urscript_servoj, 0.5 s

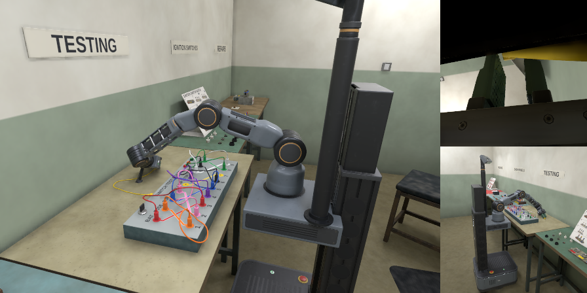R joints -10 63 66 -62 72 -54, 650 -53 24, 11 -83 -55, 99 12 2, 23. Torso joints 434. Base. Camera 35 958 532, 27 -90 -34, -96 -29 2
servoj([-0.1781, 1.0917, 1.1573, -1.0749, 1.2523, -0.9394])
rq_move(193)
set_torso([0.434])
set_base([0.000, 0.000, 0.0000])

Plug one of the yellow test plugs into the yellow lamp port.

servoj([-0.1866, 1.1154, 1.1458, -1.1233, 1.2892, -0.9113])
set_base([0.000, 0.000, -0.0005])
